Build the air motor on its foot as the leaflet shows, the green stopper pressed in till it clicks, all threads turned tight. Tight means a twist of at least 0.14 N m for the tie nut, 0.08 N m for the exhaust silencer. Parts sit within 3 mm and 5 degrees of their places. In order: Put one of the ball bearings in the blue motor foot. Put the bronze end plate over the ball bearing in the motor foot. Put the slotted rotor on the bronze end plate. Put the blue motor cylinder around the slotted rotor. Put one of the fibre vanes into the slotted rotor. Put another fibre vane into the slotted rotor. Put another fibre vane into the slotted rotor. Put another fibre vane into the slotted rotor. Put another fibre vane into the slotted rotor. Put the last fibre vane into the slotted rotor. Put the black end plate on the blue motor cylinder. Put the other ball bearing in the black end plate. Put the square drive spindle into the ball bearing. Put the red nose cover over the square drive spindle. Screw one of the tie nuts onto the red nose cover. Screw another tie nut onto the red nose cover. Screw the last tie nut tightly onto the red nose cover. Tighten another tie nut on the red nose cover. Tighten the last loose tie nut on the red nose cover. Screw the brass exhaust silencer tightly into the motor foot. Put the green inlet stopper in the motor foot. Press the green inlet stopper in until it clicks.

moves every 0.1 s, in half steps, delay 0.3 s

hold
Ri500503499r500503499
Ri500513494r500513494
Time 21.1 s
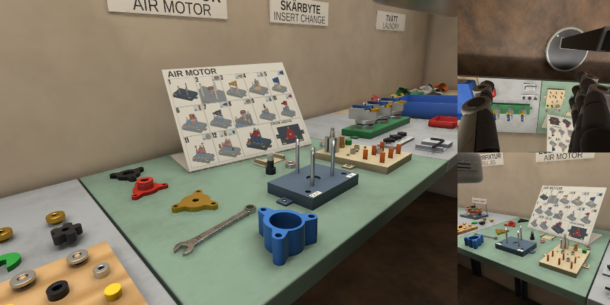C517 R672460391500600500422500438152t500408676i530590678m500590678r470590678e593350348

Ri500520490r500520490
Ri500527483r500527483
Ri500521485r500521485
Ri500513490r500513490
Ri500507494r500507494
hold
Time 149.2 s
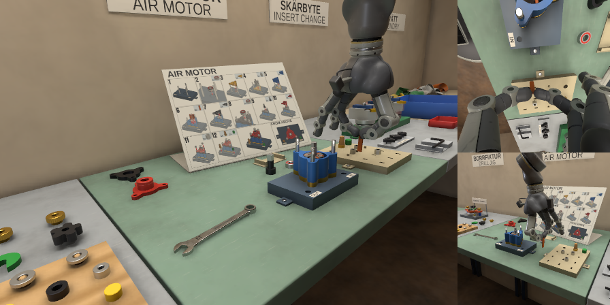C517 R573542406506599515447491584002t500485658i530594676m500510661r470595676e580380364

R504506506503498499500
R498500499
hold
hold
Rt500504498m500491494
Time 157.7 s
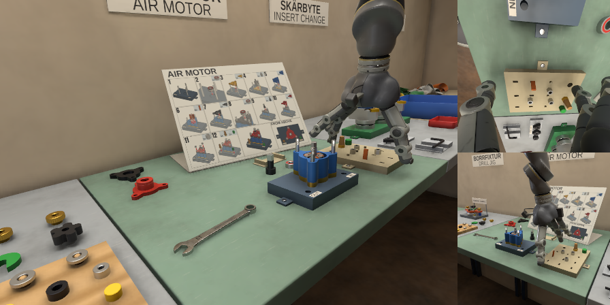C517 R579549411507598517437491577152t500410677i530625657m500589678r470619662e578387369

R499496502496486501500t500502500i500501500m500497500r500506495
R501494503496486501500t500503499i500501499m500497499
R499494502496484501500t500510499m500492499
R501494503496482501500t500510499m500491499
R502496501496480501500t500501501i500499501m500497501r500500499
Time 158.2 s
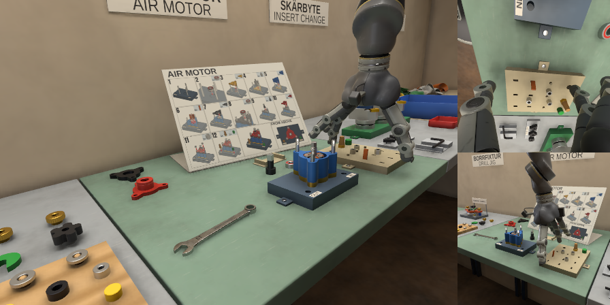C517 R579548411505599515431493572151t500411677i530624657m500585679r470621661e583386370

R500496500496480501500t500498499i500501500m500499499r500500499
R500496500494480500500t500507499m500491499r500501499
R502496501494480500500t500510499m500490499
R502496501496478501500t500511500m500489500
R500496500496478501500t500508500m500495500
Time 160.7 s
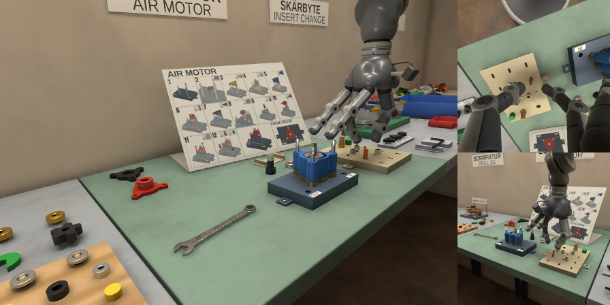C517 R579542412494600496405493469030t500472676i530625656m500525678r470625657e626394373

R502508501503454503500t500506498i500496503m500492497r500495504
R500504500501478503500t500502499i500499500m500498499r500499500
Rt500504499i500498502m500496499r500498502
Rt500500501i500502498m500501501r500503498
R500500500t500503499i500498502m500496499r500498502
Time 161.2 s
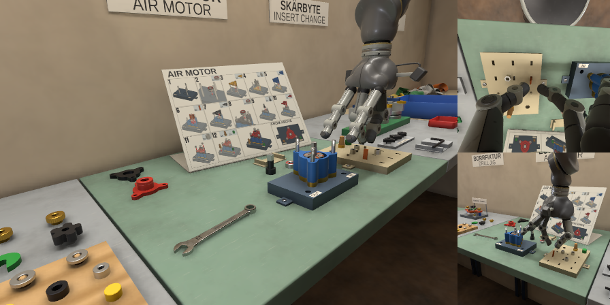C517 R579543412493600494422490438012t500480675i530622659m500516677r470622659e630398374

Rt500499501i500501499m500503502r500501499
Ri500505496m500503501
R500508500i500505496
R500526500t500499500
R500536500
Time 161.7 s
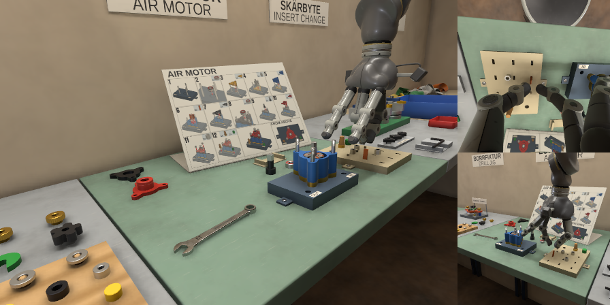C517 R579543412492600494422490438010t500482675i530621660m500515677r470623659e631398374

R502534501i500501499
R501522498
hold
R500500500
hold
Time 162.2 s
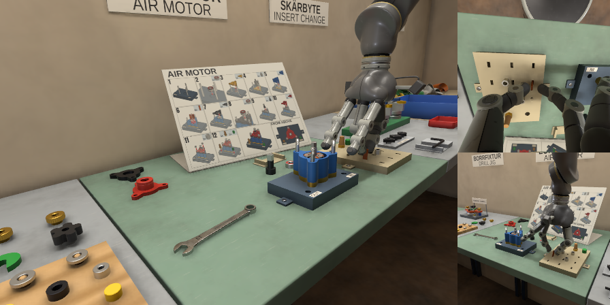C517 R580550412492600494422490438014t500480676i530623658m500518678r470624657e630402376

Rt500505500m500496500
hold
R500500500m500496500
Rt500505500m500496500
Rt500505500m500496500
Rt500505500m500496500
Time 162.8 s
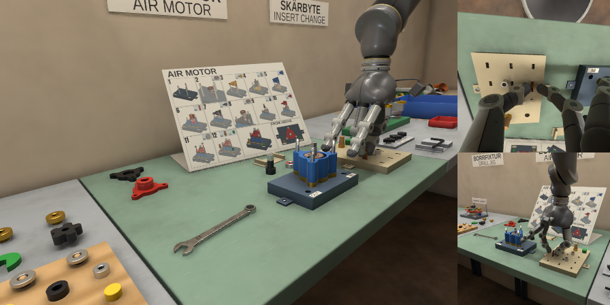C517 R580551412492600494422490438008t500483676i530623658m500515678r470624657e629403377

Rt500501500m500499500
Rt500504498i500499500m500491496r500497502
Rt500509495i500496503m500484492r500493506
Rt500512494i500493506m500480490r500492506
Ri500494505r500492506
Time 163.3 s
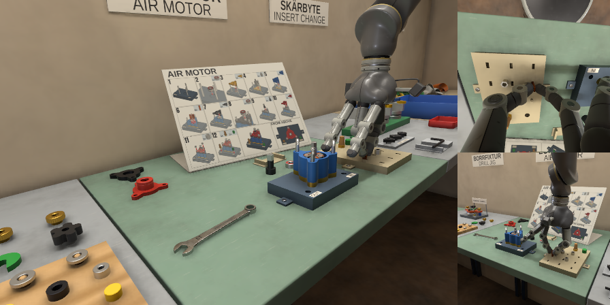C517 R580551412492600494422490438001t500488676i530623658m500512679r470624657e629403377

Rt500512495i500495504r500492506
Ri500495503r500492505
Ri500496503r500492505
Rr500492505
R500492500i500501499r500492505
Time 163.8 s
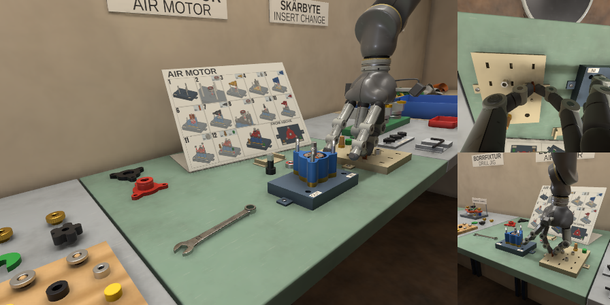C517 R580551412492600494422490438000t500489675i530613667m500510677r470614666e629403377

R500480500r500492505
R500472500r500493504e508482488
R499468497501502498500e507480487
R490462492501514498500e497468484
R474450483501530498500
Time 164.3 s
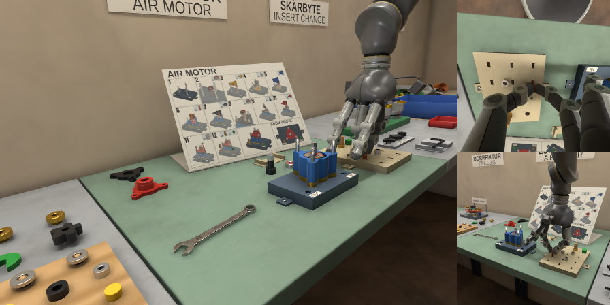C517 R580549412493600494422491438000t500489675i530605672m500510677r470601674e630401376

R457442470501544498500
R447442463503556497500
R442450459503562499500
R442456459500564500500
R446462462500564500500
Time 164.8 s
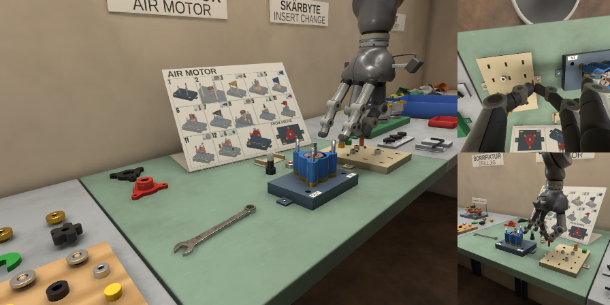C517 R574537409493600497411492456000t500489675i530603673m500510677r470597676e626390371

R446464462500564500500
R442468459499564502500
R441472456501562503500
R437476455501562503500
R430482452499564504500e432476465
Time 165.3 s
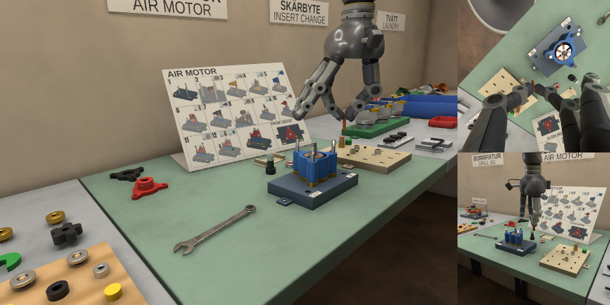C517 R559524398494600503401494515000t500489675i530603673m500510677r470597676e608374362

R436504454499558504500e431492478
R449534463497550503500e425512497
R466554475497534503500e431526514
R484556490499516502500e450530521
R499540497e471524517
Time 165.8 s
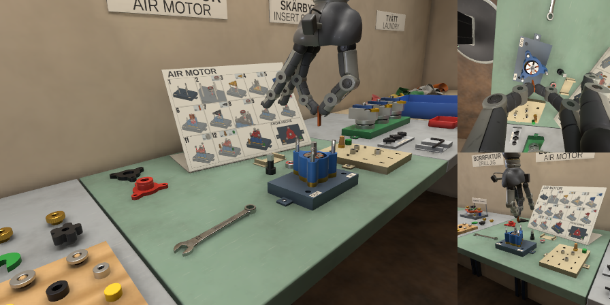C517 R541520386494600507427491567000t500489675i530603673m500510677r470597676e588367352

R502516501e487510506
R500502500e497502501
hold
hold
hold
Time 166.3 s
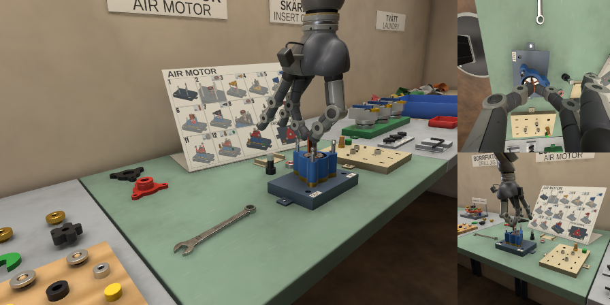C517 R537531383494600507439491579000t500489675i530603673m500510677r470597676e576372356

R501502498502498501500
R501506496502496501500
R501508496501496503500
R501510498501498503500
R500510500
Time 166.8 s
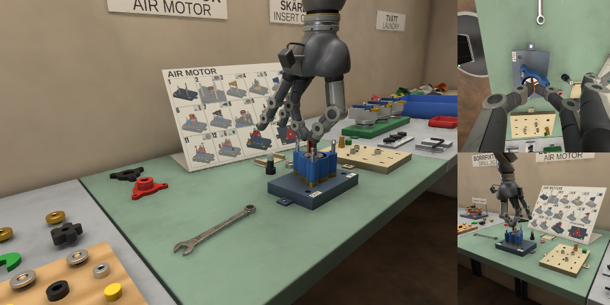C517 R537532382494600507438490578000t500489675i530603673m500510677r470597676e576372356

R500510500
R500510500
R500510500
R500510500
R500512500
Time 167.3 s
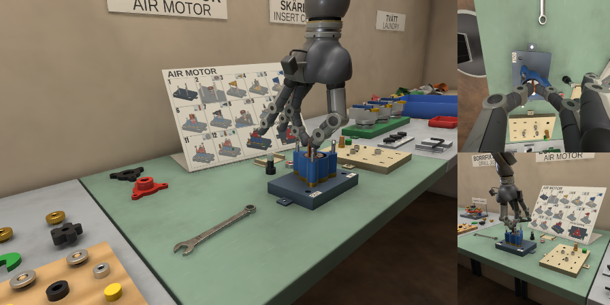C517 R537534382492599508437489577000t500489675i530603673m500510677r470597676e573374356

R500508500
R500504500
hold
hold
hold
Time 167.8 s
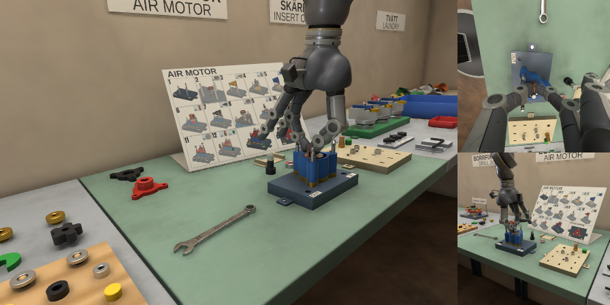C517 R537537382492599508437489577000t500489675i530603673m500510677r470597676e571376357

Rt500506497i500503498m500490496
Rt500499500i500501500m500499500
Rt500498500m500501500
Rt500498500m500503500
Rt500497500i500500501m500504500
Rt500496500r500502499
Rt500496500i500508495r500510494
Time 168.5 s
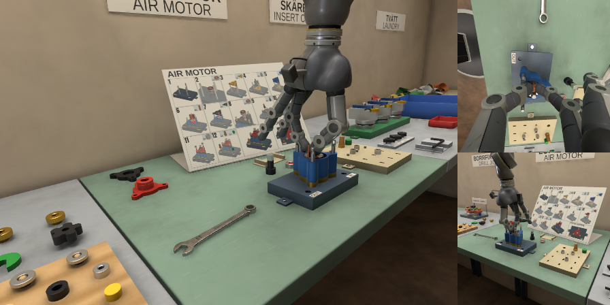C517 R537537382492599508437489577002t500487676i530603673m500512678r470597676e571376357

Ri500513491r500516490
R500488500t500498500i500511492m500501500r500516490
R497468501500498500500i500512491r500515489
R473464503501490498500t500497500i500510491m500503500r500512491
R433478509499478496500t500497500i500508493m500503500r500509493
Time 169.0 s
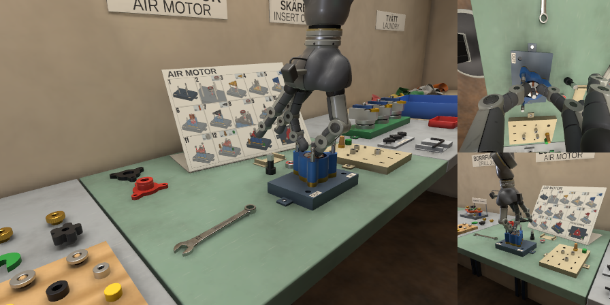C517 R537537382492599508437489577010t500482676i530612667m500516678r470609669e571376357

R402496514498464493500t500495500i500505496m500505500
R390506519498456493500
R390508517499450496500t500495500i500501499m500505500e468554536
R391510515499446496500e465560534
R390512517499444496500t500495500m500505500e458564530
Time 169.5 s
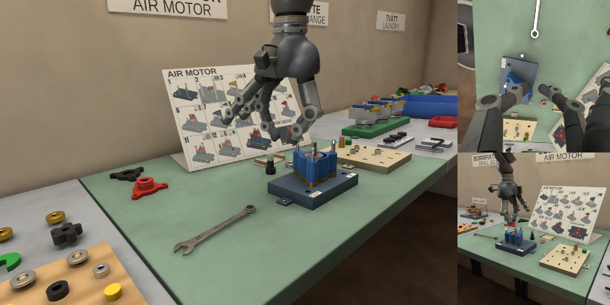C517 R521531384495600506422492562018t500478676i530624657m500520678r470624657e572376358

R388514516499442496500e453568526
R390514517499442496500t500495500m500505500
R392516517499442497500t500496500
R392518517499442497500t500495500m500505500
R390518517499444497500t500496500
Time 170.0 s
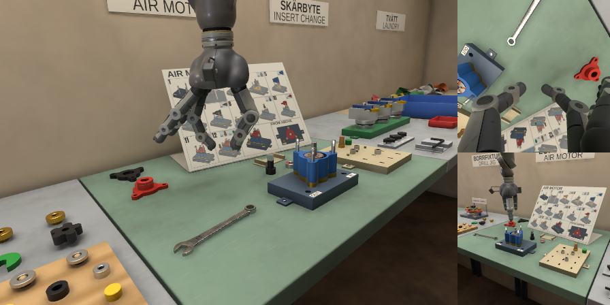C517 R491535389498600502401498514030t500472676i530625657m500526678r470624657e561393367

R393518516500450500500
R399520516502458501500
R414522515502466501500
R435522511501476503500
R459518509501486503500
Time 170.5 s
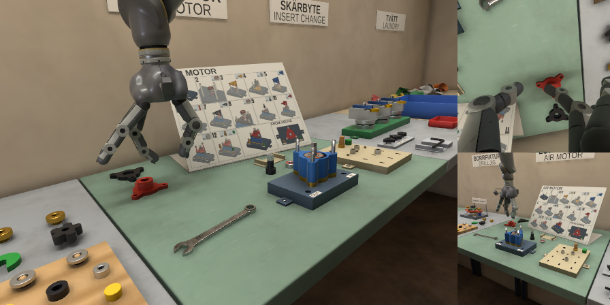C517 R461540393501600499407500463041t500467676i530625657m500532678r470624657e543417367

R483508507
R497500503501498503500
hold
R500498500502500501500
R500500500
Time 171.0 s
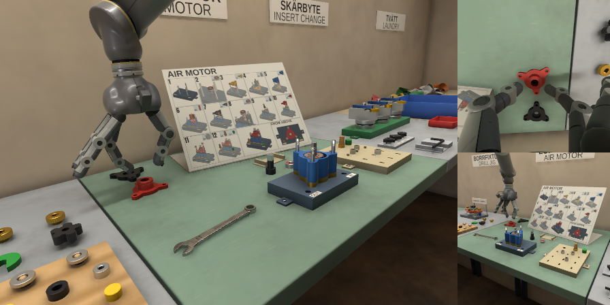C517 R449544395501600499414500449042t500466676i530625657m500532678r470624657e532434361

hold
B503500500
B514500500
B530500500
B543500500
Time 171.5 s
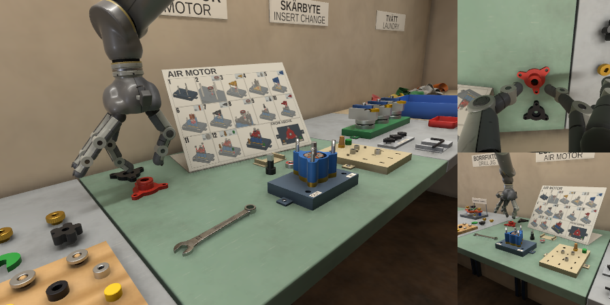C517 R449544395500600500414500449042t500466676i530625657m500532678r470624657e532433361

B551500500
B552500500
B547500500
B536500500
B521500500
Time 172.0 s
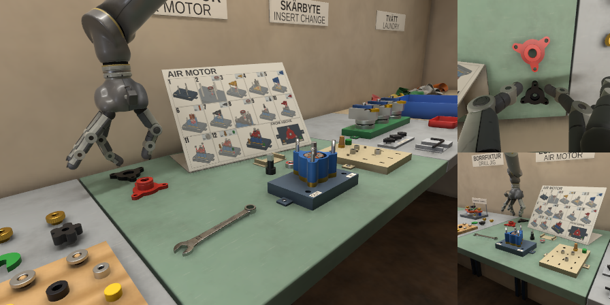C517 R436544411500600500414500449042t500466676i530625657m500532678r470624657e521433375

hold
hold
hold
hold
hold
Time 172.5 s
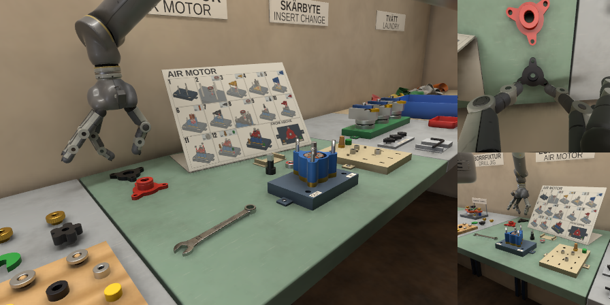C517 R428544421500600500414500449042t500466676i530625657m500532678r470624657e511433387

hold
hold
hold
hold
R501512496
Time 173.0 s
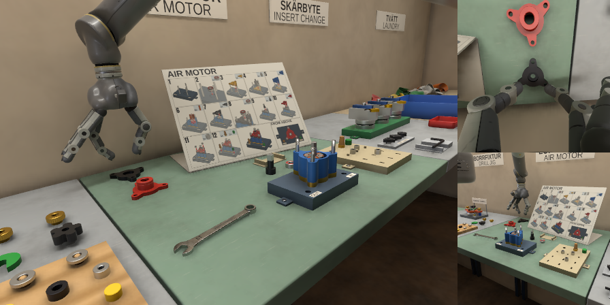C517 R428544421500600500414500449042t500466676i530625657m500532678r470624657e511433387

R503524492
R503530492
R501526498
R500524500
R500526500
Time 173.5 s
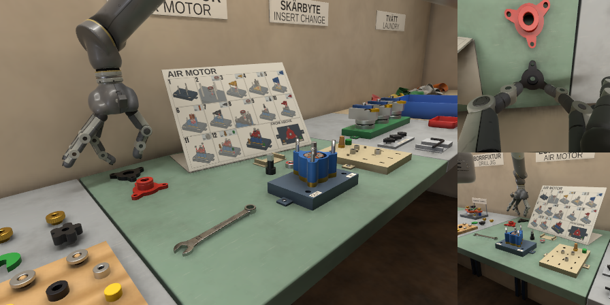C517 R429548420500600500414500449042t500466676i530625657m500532678r470624657e511434387

R500526500
R499522502
R500514500
hold
hold
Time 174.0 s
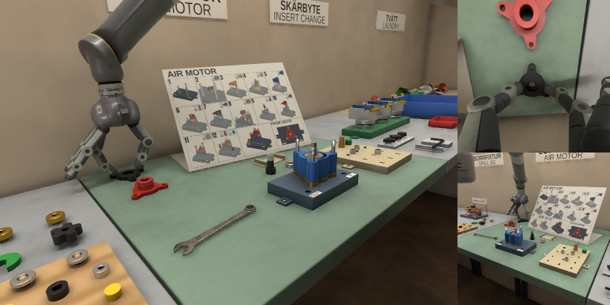C517 R429555420500600500414500449042t500466676i530625657m500532678r470624657e510440386

Rt500504500m500496500
Rt500507500m500494500
R500502500t500505499i500498502m500492498r500499501
Rt500506499i500495505m500490498r500497502
Rt500506498i500493506m500490497r500496503
Rt500507498m500490497r500496504
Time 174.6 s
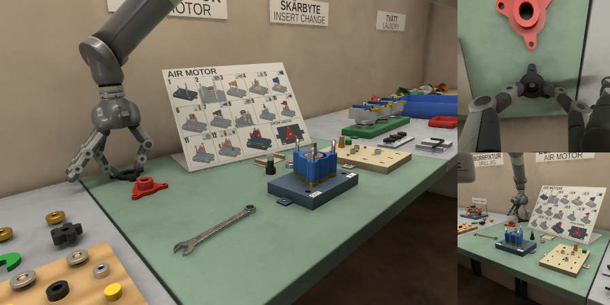C517 R429555420500600500414501449036t500469676i530625657m500529678r470624657e509441386

Rt500507498m500489497r500493506
Rt500508498i500496503m500488497r500493506
Rt500509498i500495503m500487496r500496503
R502502501t500510497i500495503m500486495r500499500
R502492501i500495503m500484495r500501499
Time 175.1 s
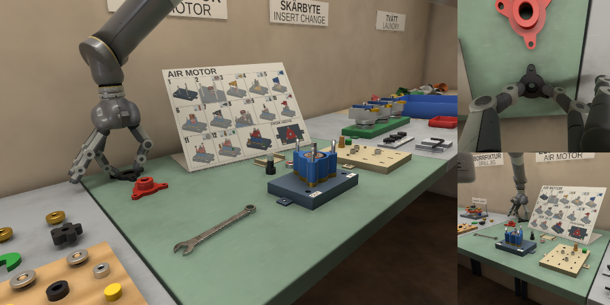C517 R428555420500600500414500449033t500470675i530617663m500527677r470617664e509441386

R500480500t500511497i500496503m500483495r500497502
R499464502t500512496i500496503m500482494r500494504
R500456500
R500454500t500514496i500497502m500480493r500496502
R501460498i500497502m500479492r500496502
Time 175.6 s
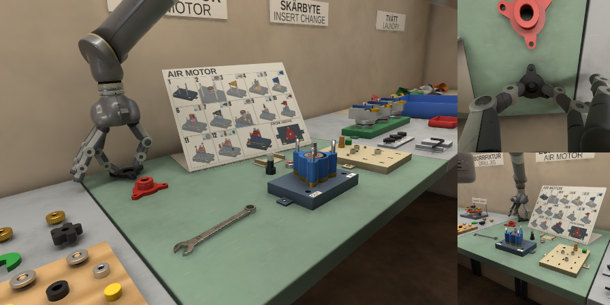C517 R428553420500600500414500449033t500470675i530610668m500527678r470613666e510439386

R500474500t500515495m500478491r500496502
Rt500516495i500497501m500476491r500497502
hold
Rt500517494i500497501m500474490r500497502
B499500500
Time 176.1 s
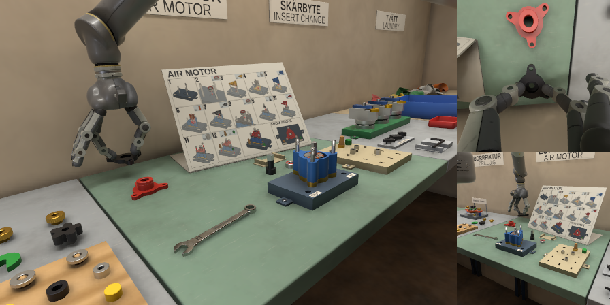C517 R429544420500600500414500449033t500470675i530606671m500527678r470606670e511432387

Rt500519494i500498502m500472489r500497502 B491500500
Rt500520493i500497502m500471488r500497502 B476500500
B461500500
Rt500521493i500497502m500469487r500498501 B452500500
Rt500522492i500497501m500468486 B451500500
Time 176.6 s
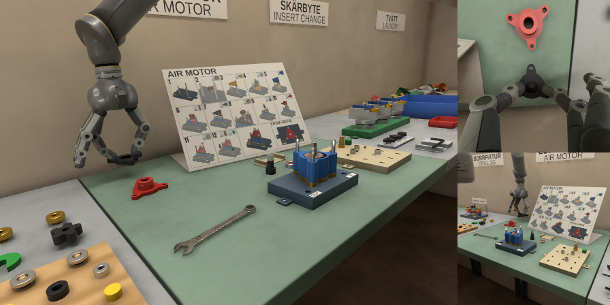C517 R430545419501600500414500449033t500470676i530602673m500527678r470602673e512432386

Ri500497501m500467485r500498501 B457500500
Rt500523491i500497501m500466485r500497501 B470500500
B486500500
hold
Ri500498501r500498501
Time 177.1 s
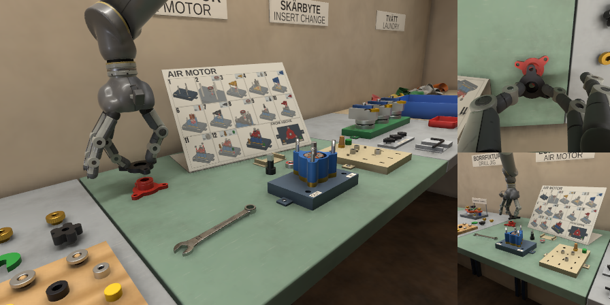C517 R445544399500600500414500449033t500470675i530597675m500527678r470599675e527432367

hold
hold
hold
hold
R504484499500502500500
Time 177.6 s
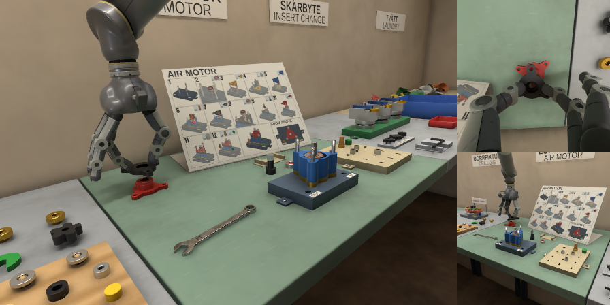C517 R446544398500600500414500449033t500470675i530595676m500527678r470595676e529432365

R514468496500504500500
R542458494500510500500
R574460490500518500500
R597464489500526500500
R611470486498530499500
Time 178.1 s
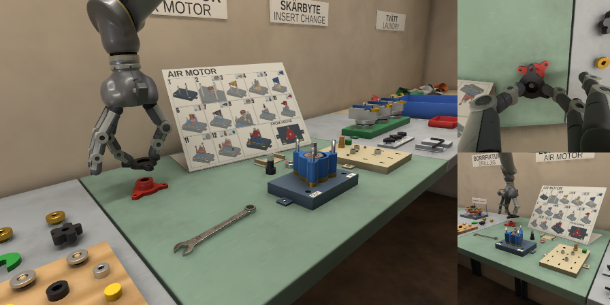C517 R448540397500600500413500451033t500470675i530595676m500527678r470595676e530428365

R616474483498534499500
R618478484499536497500
R619480482499538497500e570430501
R616482483498538499500
R616484483498538499500
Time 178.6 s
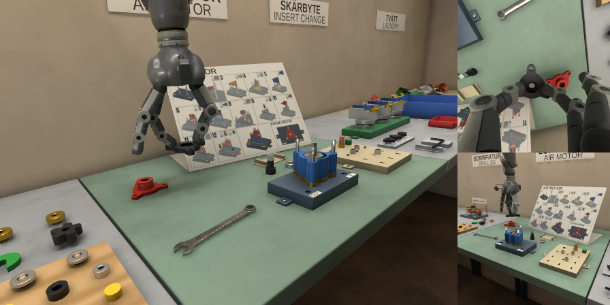C517 R476532393500600501403500476033t500470675i530595676m500527678r470595676e548402371

R616486483499538497500
R614490483499536497500
R616492483499534497500
R613494485498530499500
R607496484498528499500
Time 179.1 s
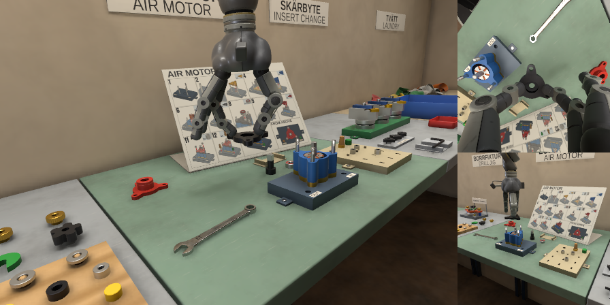C517 R509527389500600500401500513033t500470675i530595676m500527678r470595676e567384368

R585502487499520497500
R558508491499512497500
R529506495501506498500
hold
R500498500
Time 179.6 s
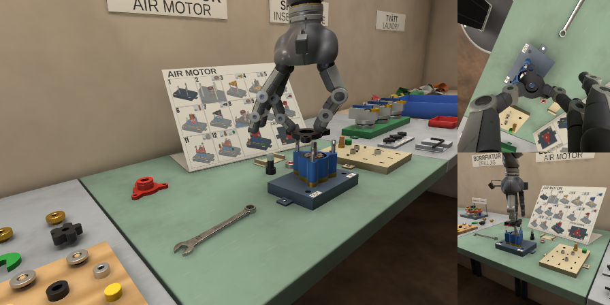C517 R536527384500600500407500537033t500470675i530595676m500527678r470595676e580373362

hold
hold
R500500500498500499500
R498504499497502501500
R498508499497502501500
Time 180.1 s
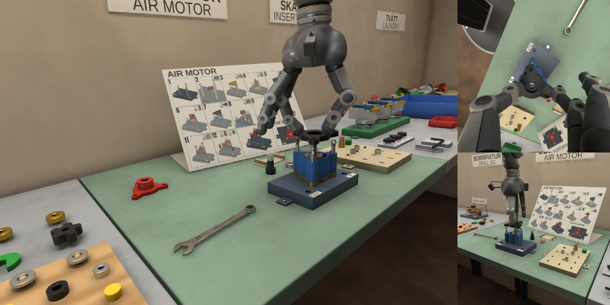C517 R539528384500600500408500538033t500470675i530595676m500527678r470595676e580372362

R500508500497502501500
R500506500
R501506498
R501508498
R500508500
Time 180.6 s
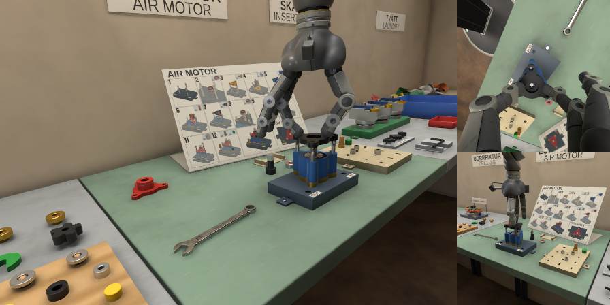C517 R538530384500600498408500540033t500470675i530595676m500527678r470595676e581374364

hold
R500500500
hold
hold
R502512501
R502524501
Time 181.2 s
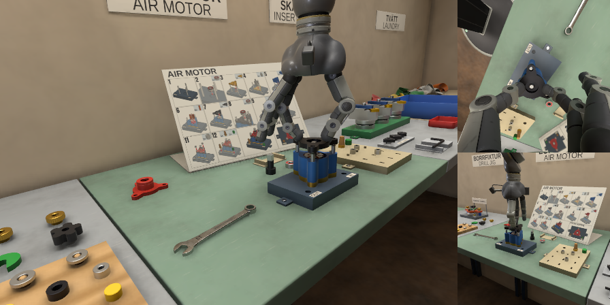C517 R538532384500600498408500540033t500470675i530595676m500527678r470595676e580375365

R500524500
R498514499
R500504500
hold
R500500500
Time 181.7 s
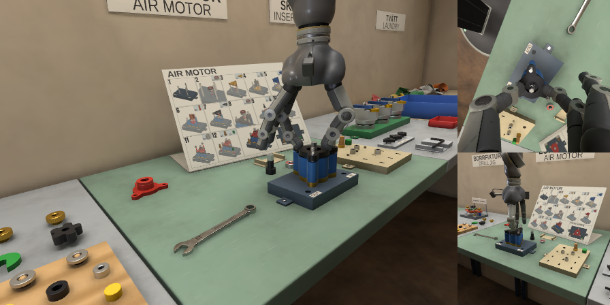C517 R538536384500600498408501540033t500470675i530595676m500527678r470595676e578378367

hold
R500502500m500467485
Rt500517494i500508496m500475490r500507496
Rt500506498i500520489m500491497r500517491
Rt500498500i500522487m500503500r500522486
Rt500496500i500519487m500505500r500519486
Ri500513490r500514489
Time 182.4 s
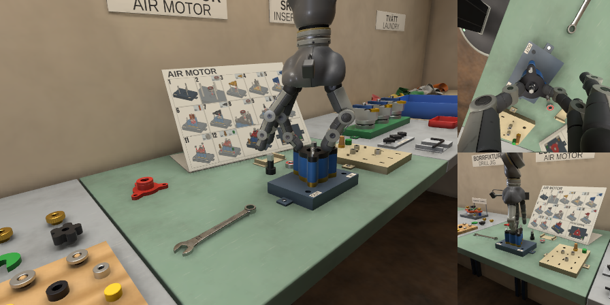C517 R538537384499600498408500540033t500470675i530599674m500527678r470599674e577378367

R501498498t500496501m500504501r500508494
R501482498m500501501r500504497
R500470500r500501499
R500476500t500500501m500499500
Rt500501500
